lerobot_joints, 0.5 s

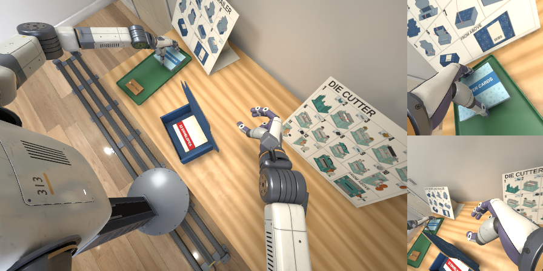R joints 68 65 -80 112 84 -24 64, 551 -139 303, -4 82 -57, 100 0 -7, 41, tips 15 19 124, 24 75 125, 7 75 125, -10 40 66, -21 39 60. L joints 43 56 -67 71 48 -32 37, 608 442 24, 1 0 -100, -99 -11 -1, 96, tips 16 12 123, 21 -107 124, 4 -108 125, -12 -107 121, -27 -97 106. Torso joints 800. Base. Camera 345 -238 798, 15 28 -95, 77 -64 -7
{"right_j1.pos": 68.3, "right_j2.pos": 65.1, "right_j3.pos": -79.9, "right_j4.pos": 111.8, "right_j5.pos": 83.9, "right_j6.pos": -24.2, "right_j7.pos": 64.0, "right_grip.pos": 42, "right_thumb_x.pos": 15.0, "right_thumb_y.pos": 19.0, "right_thumb_z.pos": 124.4, "right_index_x.pos": 24.1, "right_index_y.pos": 74.7, "right_index_z.pos": 125.5, "right_middle_x.pos": 6.6, "right_middle_y.pos": 74.6, "right_middle_z.pos": 125.3, "right_ring_x.pos": -9.8, "right_ring_y.pos": 40.3, "right_ring_z.pos": 65.8, "right_little_x.pos": -21.4, "right_little_y.pos": 39.3, "right_little_z.pos": 59.6, "left_j1.pos": 43.0, "left_j2.pos": 56.0, "left_j3.pos": -67.2, "left_j4.pos": 71.2, "left_j5.pos": 47.7, "left_j6.pos": -32.2, "left_j7.pos": 36.6, "left_grip.pos": 100, "left_thumb_x.pos": 15.5, "left_thumb_y.pos": 11.6, "left_thumb_z.pos": 123.2, "left_index_x.pos": 21.2, "left_index_y.pos": -107.3, "left_index_z.pos": 123.6, "left_middle_x.pos": 4.0, "left_middle_y.pos": -107.5, "left_middle_z.pos": 125.0, "left_ring_x.pos": -12.3, "left_ring_y.pos": -107.3, "left_ring_z.pos": 120.8, "left_little_x.pos": -27.3, "left_little_y.pos": -97.5, "left_little_z.pos": 105.8, "t1.pos": 799.6, "forward.pos": 0.0, "left.pos": 0.0, "turn_left.pos": 0.0}

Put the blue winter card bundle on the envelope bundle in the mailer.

{"right_j1.pos": 68.3, "right_j2.pos": 65.1, "right_j3.pos": -79.8, "right_j4.pos": 111.8, "right_j5.pos": 83.9, "right_j6.pos": -24.2, "right_j7.pos": 64.0, "right_grip.pos": 42, "right_thumb_x.pos": 15.1, "right_thumb_y.pos": 18.7, "right_thumb_z.pos": 124.4, "right_index_x.pos": 24.1, "right_index_y.pos": 74.7, "right_index_z.pos": 125.4, "right_middle_x.pos": 5.8, "right_middle_y.pos": 74.3, "right_middle_z.pos": 124.6, "right_ring_x.pos": -9.9, "right_ring_y.pos": 40.3, "right_ring_z.pos": 65.8, "right_little_x.pos": -21.2, "right_little_y.pos": 39.3, "right_little_z.pos": 59.8, "left_j1.pos": 45.0, "left_j2.pos": 60.6, "left_j3.pos": -65.4, "left_j4.pos": 79.6, "left_j5.pos": 48.6, "left_j6.pos": -38.2, "left_j7.pos": 37.7, "left_grip.pos": 93, "left_thumb_x.pos": 15.0, "left_thumb_y.pos": -15.4, "left_thumb_z.pos": 128.1, "left_index_x.pos": 20.2, "left_index_y.pos": -93.3, "left_index_z.pos": 127.6, "left_middle_x.pos": 4.0, "left_middle_y.pos": -101.5, "left_middle_z.pos": 124.9, "left_ring_x.pos": -12.3, "left_ring_y.pos": -101.3, "left_ring_z.pos": 122.8, "left_little_x.pos": -28.0, "left_little_y.pos": -100.0, "left_little_z.pos": 104.4, "t1.pos": 799.6, "forward.pos": 0.1, "left.pos": 0.0, "turn_left.pos": 0.0}
